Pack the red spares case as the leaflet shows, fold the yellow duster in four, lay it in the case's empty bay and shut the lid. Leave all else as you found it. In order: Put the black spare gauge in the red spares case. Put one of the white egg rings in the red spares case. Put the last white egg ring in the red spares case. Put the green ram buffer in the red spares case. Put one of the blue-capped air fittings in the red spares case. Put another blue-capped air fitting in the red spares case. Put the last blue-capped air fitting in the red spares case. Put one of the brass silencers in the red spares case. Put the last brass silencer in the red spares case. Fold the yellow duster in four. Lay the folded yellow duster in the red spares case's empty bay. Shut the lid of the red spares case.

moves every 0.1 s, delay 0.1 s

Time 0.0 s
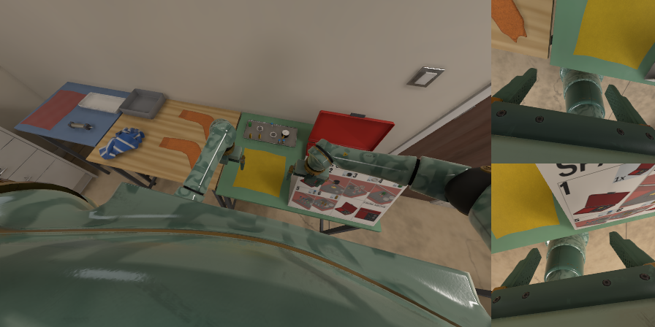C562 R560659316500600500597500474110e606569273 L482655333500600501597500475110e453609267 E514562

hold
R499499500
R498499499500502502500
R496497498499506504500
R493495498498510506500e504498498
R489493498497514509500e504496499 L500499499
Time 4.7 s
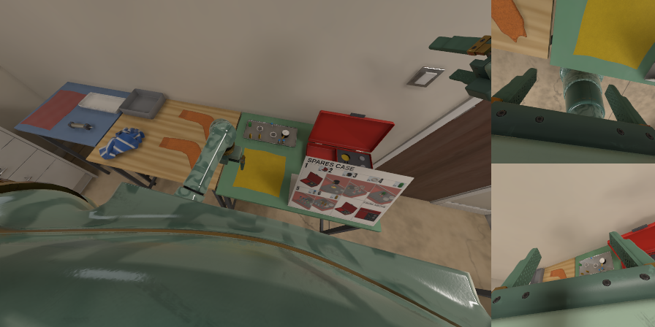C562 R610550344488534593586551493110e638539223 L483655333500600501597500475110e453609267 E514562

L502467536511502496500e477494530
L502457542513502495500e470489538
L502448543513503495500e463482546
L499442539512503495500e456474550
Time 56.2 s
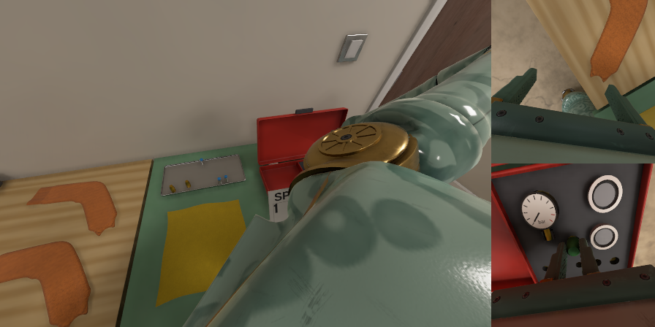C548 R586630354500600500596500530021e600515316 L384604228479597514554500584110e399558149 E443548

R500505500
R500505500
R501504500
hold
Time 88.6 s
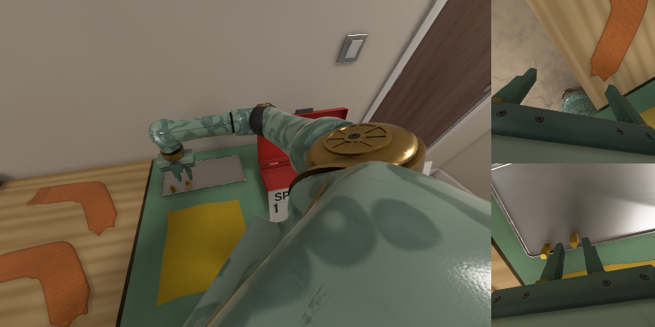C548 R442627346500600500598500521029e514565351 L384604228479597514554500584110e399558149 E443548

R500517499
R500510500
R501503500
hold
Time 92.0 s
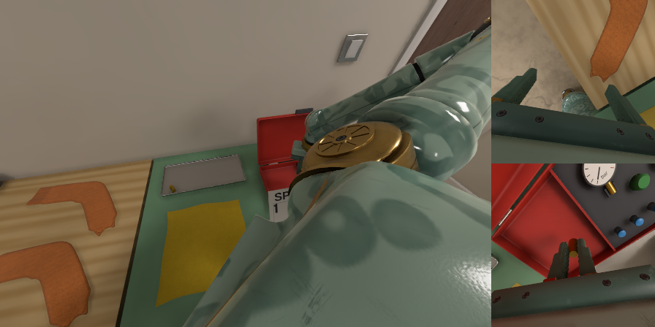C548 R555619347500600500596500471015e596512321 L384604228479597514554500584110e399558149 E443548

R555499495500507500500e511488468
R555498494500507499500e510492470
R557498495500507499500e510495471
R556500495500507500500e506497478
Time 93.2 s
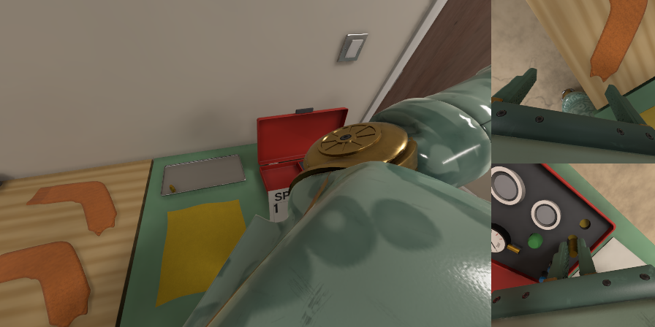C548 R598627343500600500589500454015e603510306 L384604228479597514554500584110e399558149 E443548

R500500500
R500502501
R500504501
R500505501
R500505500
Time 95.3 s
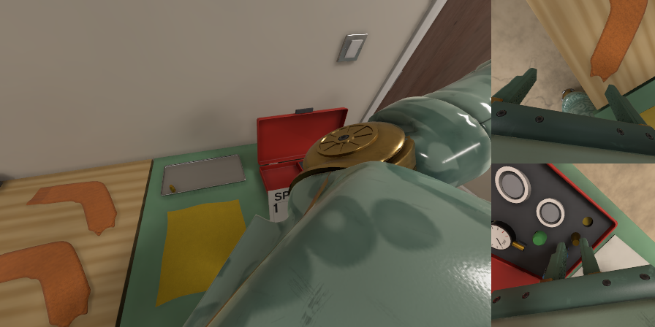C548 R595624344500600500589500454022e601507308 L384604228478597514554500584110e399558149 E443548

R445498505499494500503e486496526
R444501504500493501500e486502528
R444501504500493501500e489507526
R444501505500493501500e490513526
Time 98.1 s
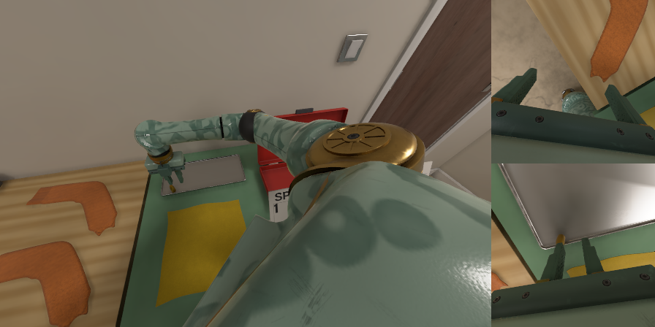C548 R433624341501600499598499519028e505567347 L384604228479597514554500584110e399558149 E443548

R494500499500499501500
hold
hold
hold
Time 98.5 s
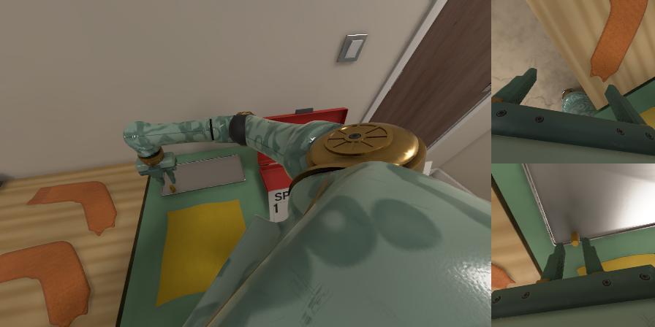C548 R428624340500600500598500521028e500567345 L384604228479597514554500584110e399558149 E443548

hold
R502510499
R503519498
R503522498
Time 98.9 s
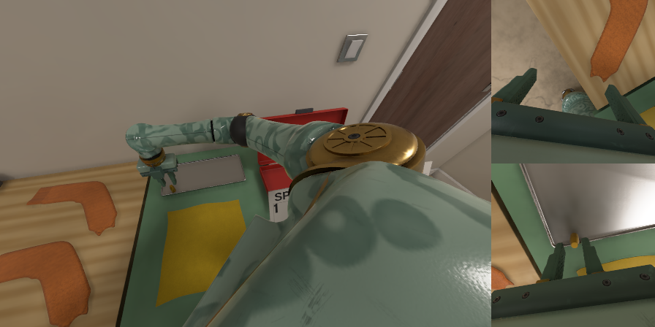C548 R429627340500600500598500521028e501568344 L384604228479597514554500584110e399558149 E443548

R501517499
R500509500
R500503500
hold
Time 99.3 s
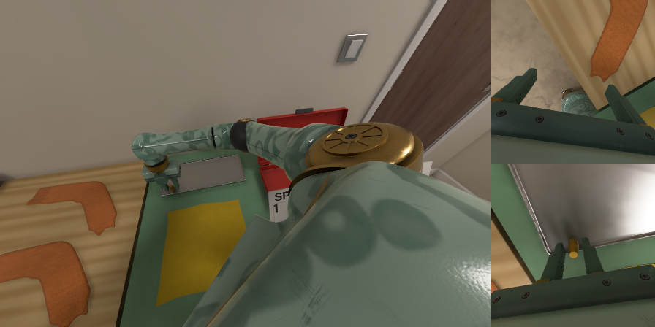C548 R429633340500600500598500521028e501572343 L384604228479597514554500584110e399558149 E443548

R501499499500500500472
hold
hold
hold
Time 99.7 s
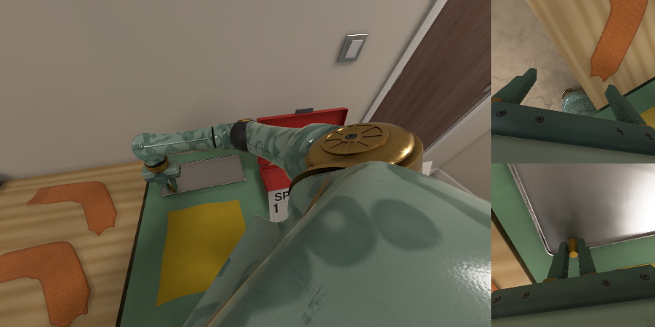C548 R429633340500600500598500521015e501572343 L384604228479597514554500584110e399558149 E443548

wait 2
R500500500
R500497500
R500485500
R502472500
R512466502500502500500
R524468504500503500500
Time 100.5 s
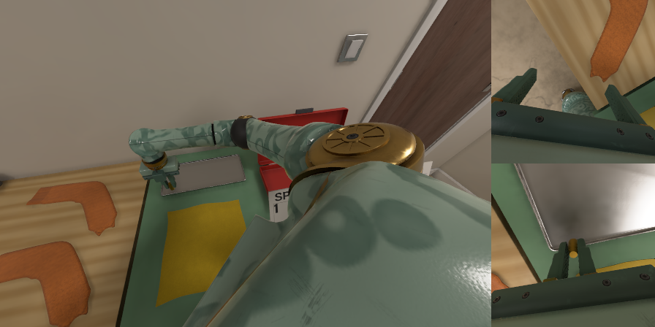C548 R429628340500600500598500521015e502569344 L384604228479597514554500584110e399558149 E443548

R539481507500505500500
R550494508500506499500
R556500509499507499500
R557501509499507499500
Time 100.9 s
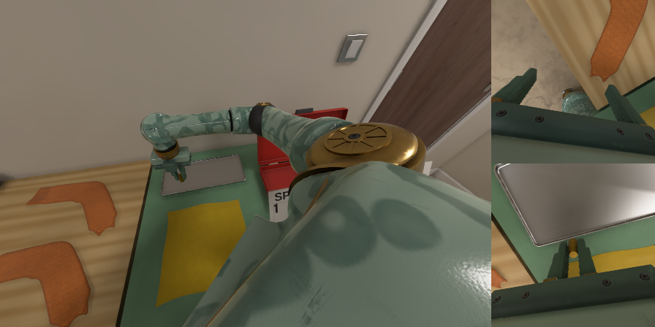C548 R444619342499600501599501515015e516564352 L384604228479597514554500584110e399558149 E443548

R557501509499507499500
R556501508499507499500
R556501508500508499500
R557501509500508499500
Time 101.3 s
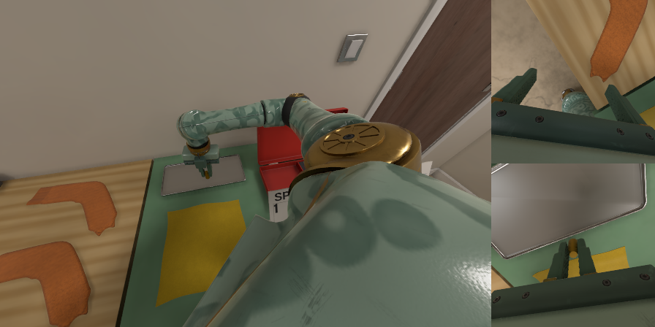C548 R467619346499600500600501505015e539559356 L384604228479597514554500584110e399558149 E443548

R556501509500507500500
R556501508499507500500
R556500506499507499500
R557500505499507499500
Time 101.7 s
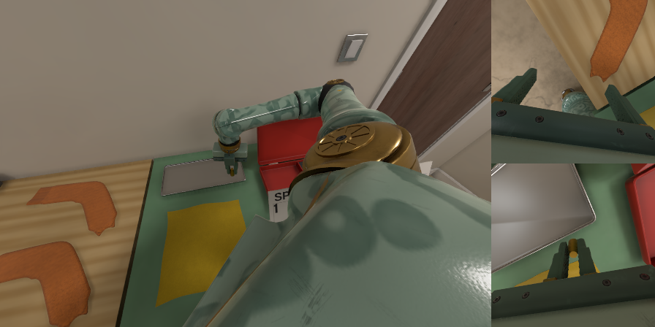C548 R490620350499600501600501494015e561549353 L384604228479597514554500584110e399558149 E443548

R557500502500507500500
R556499500500507500500
R555499498500507500500
R556499497499507499500
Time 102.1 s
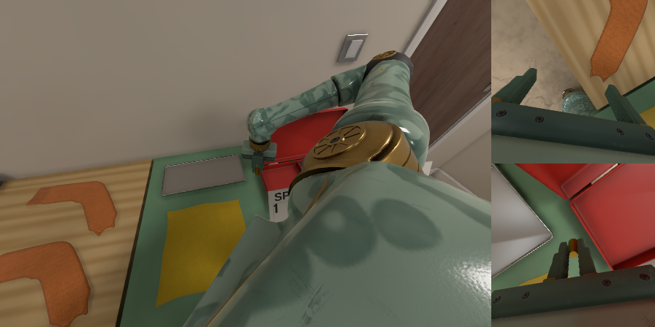C548 R514620351499600501599501484015e578531345 L384604228479597514554500584110e399558149 E443548

R555499496499507499500
R555499496500507500500e520468470
R556499496500507500500e519472468
R556498496500507500500e516476469
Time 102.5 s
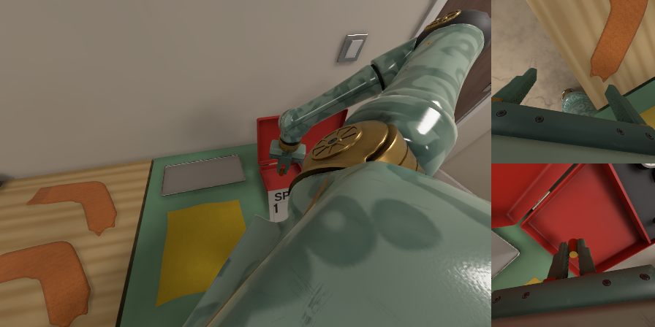C548 R538620350500600500596501474015e588515333 L384604228479597514554500584110e399558149 E443548

R556498496500508500500e513478470
R555499496500507500500e511483473
R555499497500507499500e510487474
R555499497500507499500e510491474
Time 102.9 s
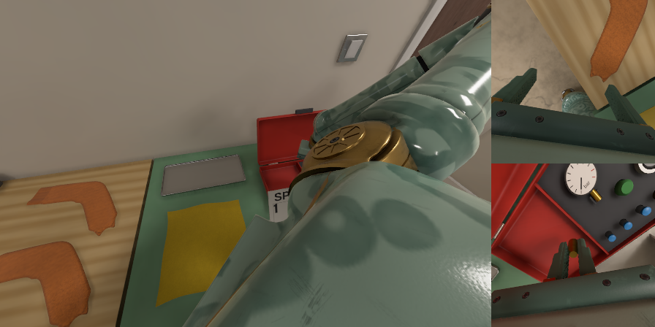C548 R561620348499600501593501464015e594506320 L384604228479597514554500584110e399558149 E443548

R555499496500507500500e511496474
R556499496499507500500e513500473
R555499496500507499500e514505474
R555500496500507499500e514509475
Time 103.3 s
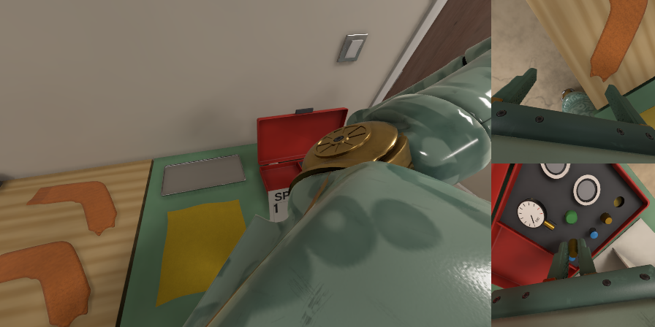C548 R585619347499600500589501454015e599504309 L384604228479597514554500584110e399558149 E443548

R548506497500506500500
R537513498500504500500
R522519499500502499500
R508520500
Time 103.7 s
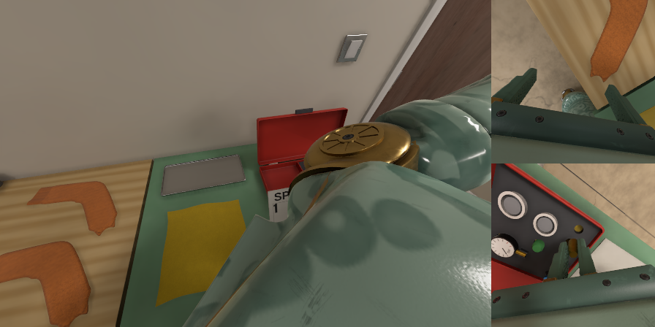C548 R605622345499600500585501447015e605510301 L384604228479597514554500584110e399558149 E443548

R500513500
hold
hold
hold
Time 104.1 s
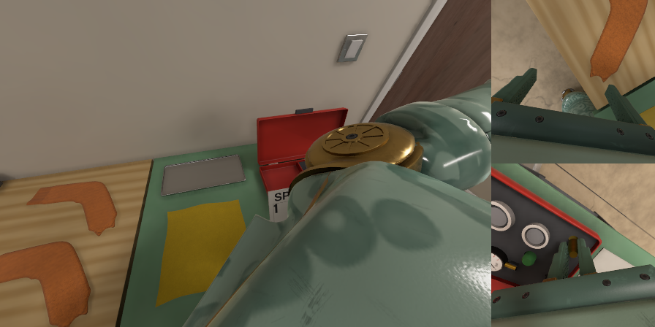C548 R607628345500600500584500446015e605514303 L384604228479597514554500584110e399558149 E443548

R500500500
R500502501
R500504501
R500505500
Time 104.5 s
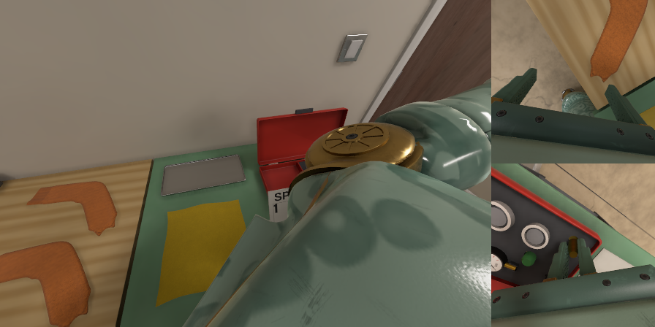C548 R606629345500600500584500446015e605514303 L384604228479597514554500584110e399558149 E443548

R501505500
R501505500
R500505500
R500505500
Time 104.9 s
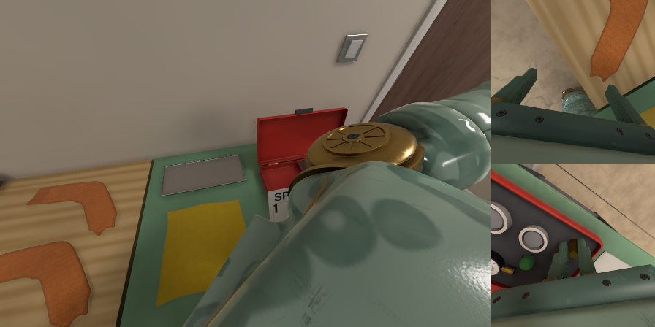C548 R607631345500600500584500446015e606516304 L384604228479597514554500584110e399558149 E443548

R500505500
hold
hold
hold
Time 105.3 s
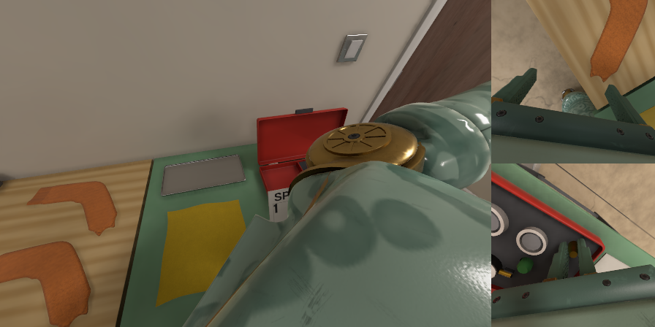C548 R607633345500600500584500446015e606517305 L384604228479597514554500584110e399558149 E443548

R500500500500500500514
R500500499500500500507
hold
hold
R500497500 L502500501500500500496
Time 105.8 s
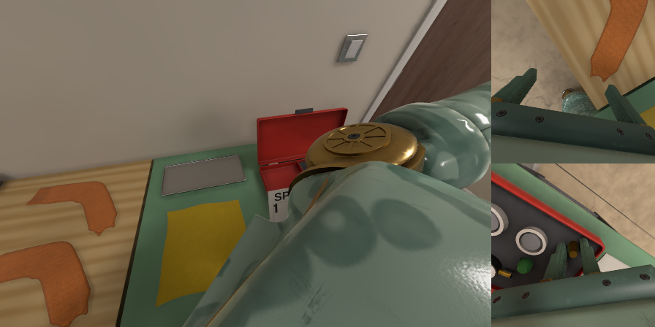C548 R607633345500600500584500446022e606517305 L384604228479597514554500584110e399558149 E443548

R500485500 L510502507500502500500
R497473501500499500500e499483487 L520505514499505499493
R481472502500494500500 L526507519499506499500
R463479504500488500500 L528507521499506499495
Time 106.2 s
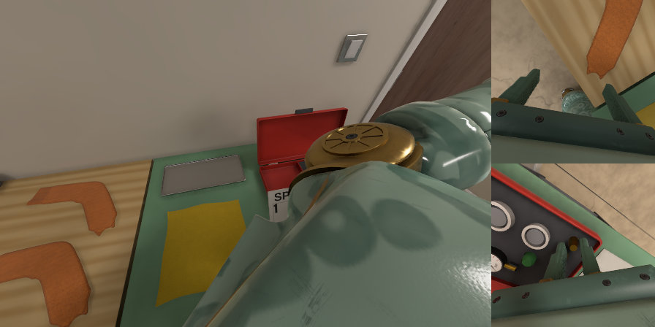C548 R606627345500600500585500447022e605513303 L388606231480597514557500582101e398559152 E443548

R451488506499483500500 L529508522499507499500
R446495507499482501500e488493521 L529508522499507499495
R445498507500481501500e489498522 L529507521499507499500
R445497506500481500500e490501523 L529507521499506499495
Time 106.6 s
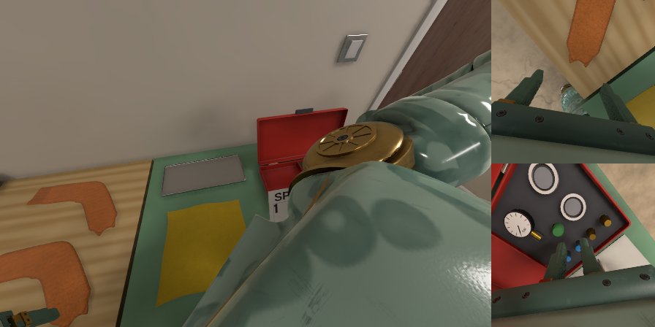C548 R588621348500600500594500466022e601506308 L400609240482597514565501576091e397563162 E443548

R444497506500481500500 L529508521499506499500
R444498506500481501500 L529508521499507499495
R444498507500481501500 L529507521500507499500
R445497506500481500505e489516527 L529507521500506498495
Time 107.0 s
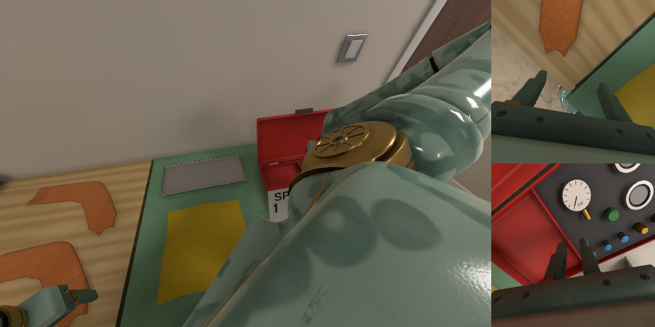C548 R564620351500600500600500494022e595508319 L412612249484598514572502570081e396567174 E443548

R445498504500478501500e488521527 L529507520499506498500
R444498503500475501500e486524528 L529507521499507499495
R445499500500471501500 L529507521499507499500
R445500497501467502506 L529508521499507499495
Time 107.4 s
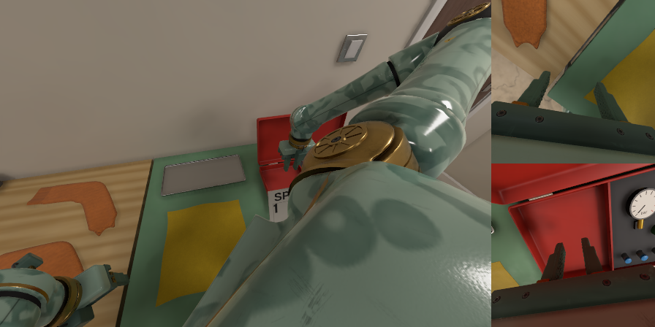C548 R540619353500600500597500526027e590516331 L425615258487598514578501563071e398570187 E443548

R448500494501464502500 L529508520500507499500e512511529
R450500492501463502505 L529507520500507499495e514512528
R451501491501463502500 L530507520499506499500e515510528
R452501491501462502505 L530507521499506499495
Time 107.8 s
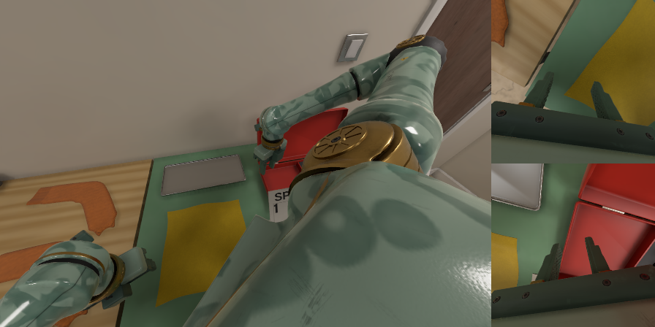C548 R518619351498600500572501570038e581528342 L437619267490599514584501555061e402574200 E443548

R454501491501463502500 L529507521499507499500
R454501490501463503504 L528507520500507499496
R454501491501463503500 L526506518500506499500
R455501490500463502503 L523505515500505499500
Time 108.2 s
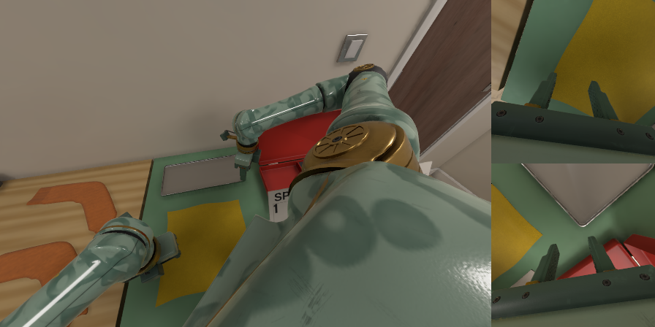C548 R497620347495600500524501597047e569542350 L449622276492599513589501546052e409577212 E443548

R457501490500463502500 L514503509500503499500
R458501490500463502500 L504501503
R460502489500463502500e461520505
R461502489500462502500
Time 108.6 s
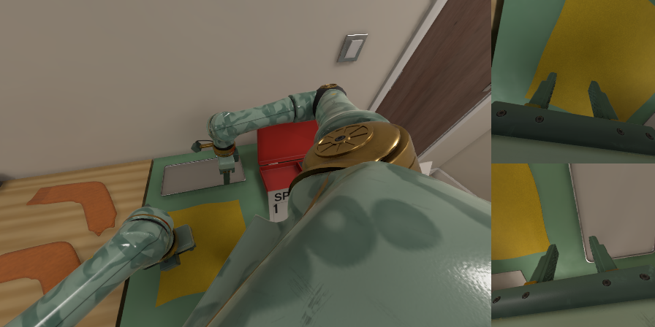C548 R479620343494600496470502595050e553555354 L455624280494599513591500542052e413578217 E443548

R463502489499462502500
R464502489499462501504
R465502489499463501500
R465503489499463501497
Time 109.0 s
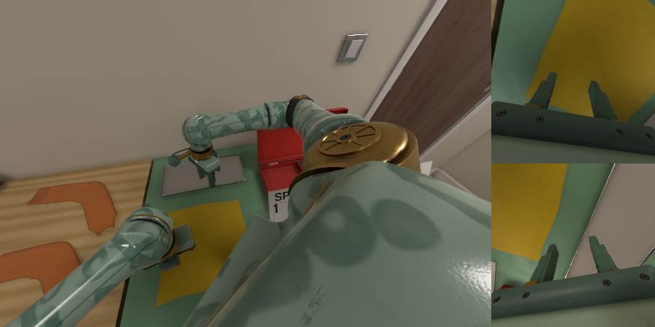C548 R463621338495600492424502565055e537562355 L455624280494599513591500542052e413578217 E443548

R466503489499464502500
R466503489498463502500
R466502490498464501500
R468502491499466501500
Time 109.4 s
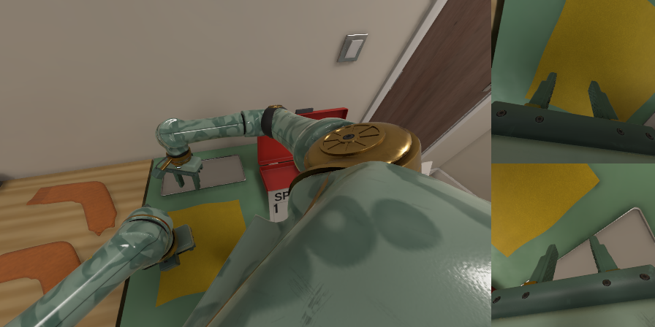C548 R448623334500599488401502515052e520567352 L455624280494599513591500542052e413578217 E443548

R472502491500470502500
R477502493500474502500
R483501495500481501500
R488500497500487501500
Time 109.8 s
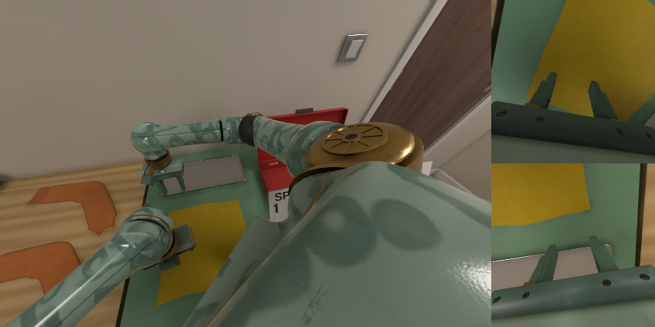C548 R436624330505599487405500470052e505569346 L455624280494599513591500542052e413578217 E443548

R494500498500493501500
hold
R500500500500500500500
hold
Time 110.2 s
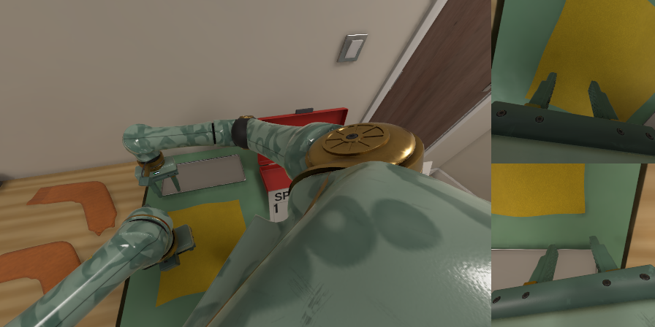C548 R433624329506599488409500458052e502570344 L455624280494599513591500542052e413578217 E443548

hold
hold
R501499499e500489505
Re498478509
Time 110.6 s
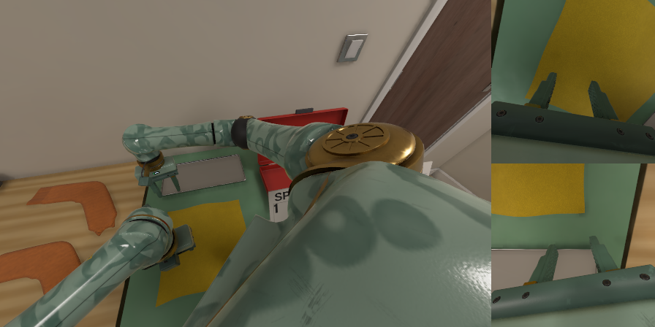C548 R432624329506599487409500458052e501570344 L455624280494599513591500542052e413578217 E443548

Re497473510
Re496472509
Re495471507
R501499500e494472505
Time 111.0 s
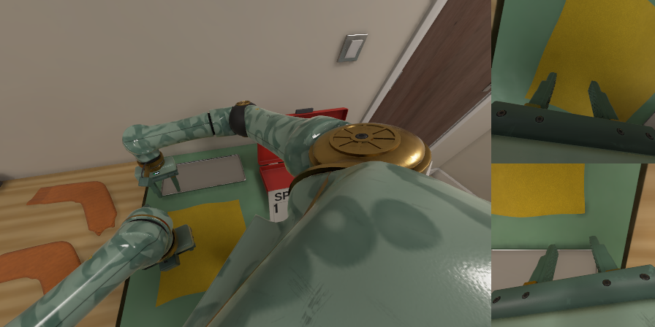C548 R433624329506599488409500458052e500560348 L455624280494599513591500542052e413578217 E443548

Re493472503
Re492472501
Re490471499
Re490473497
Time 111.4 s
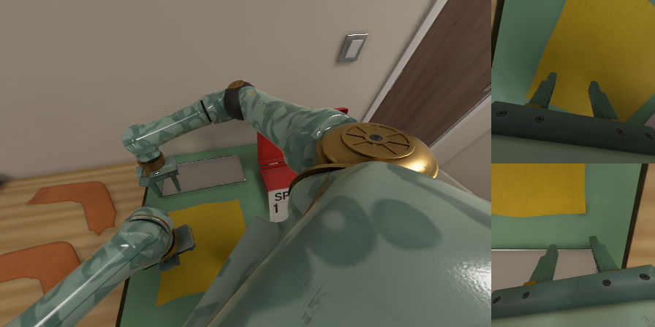C548 R433624329505599488409500458052e497548349 L455624280494599513591500542052e413578217 E443548

R501500500e490476496
Re493485497
hold
hold
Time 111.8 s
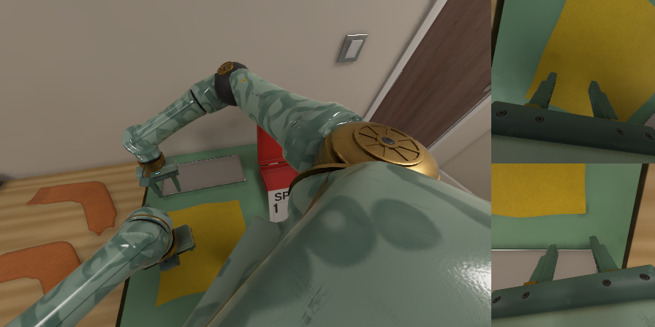C548 R433624329505599488409500458052e494538348 L455624280494599513591500542052e413578217 E443548

hold
hold
B498502496
R500499500 B491509484
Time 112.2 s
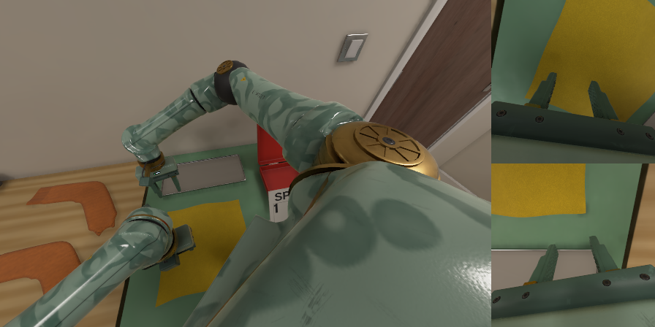C548 R433624329505599488409500458052e494538348 L455624280494599513591500542052e413578217 E443548

B481518466
R502497497500500500500 B473526452
B468530444
L501499499 B470529446
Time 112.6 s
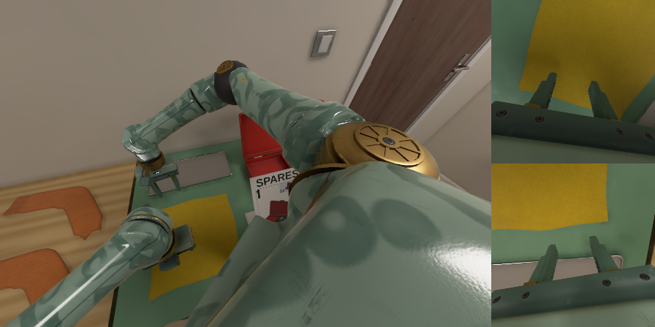C548 R433624329506599487409500458052e490538349 L455624280494599513591500542052e412578217 E443548

B475524455
B484515471
hold
hold
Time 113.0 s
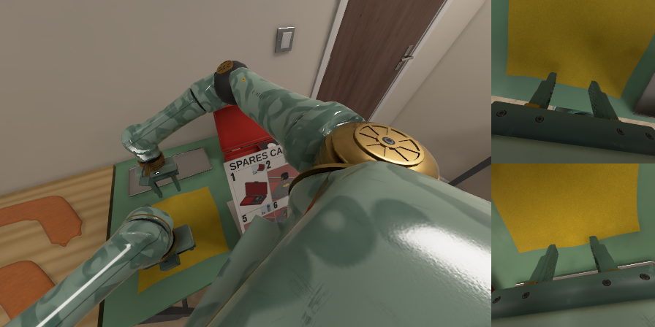C548 R432623329505599487409500458052e493538349 L455624280494599513591500542052e413578218 E443548

hold
hold
hold
hold
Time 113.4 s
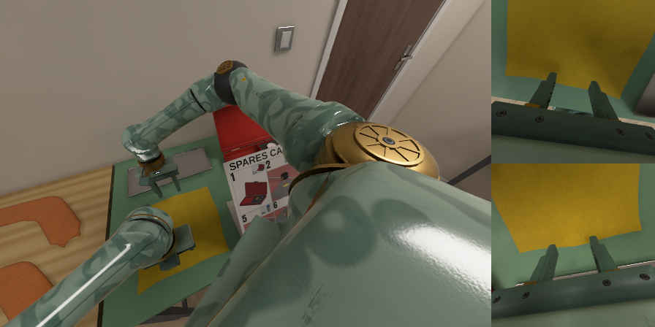C548 R433624329506599487409500458052e494538348 L455624280494599513591500542052e413578218 E443548

hold
E505500
E525500
E555500
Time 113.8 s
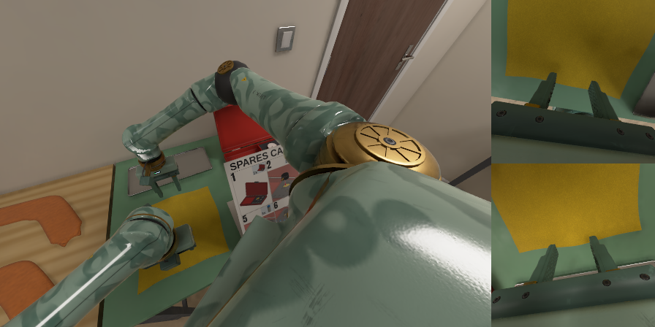C548 R434624330506599487409500459052e495538348 L456624281494599513591500541052e413578218 E444548

E590500
E617500
E632500
E632500
